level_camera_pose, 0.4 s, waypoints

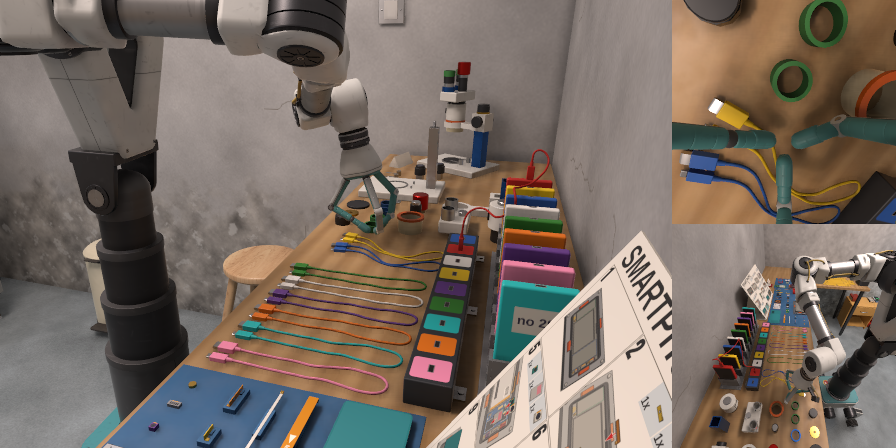R 82 409 966, 22 97 -8, 92 -23 -32, 16, tips 0 -15 168, 12 7 168, -12 7 167. Base. Camera 409, 0 36 93, 100 1 0
R520602492522597492592477468016t500500500i500500500m500500500 B500500500

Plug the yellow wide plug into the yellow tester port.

R515598493495600501594505467015t500502500i499499500m501499500
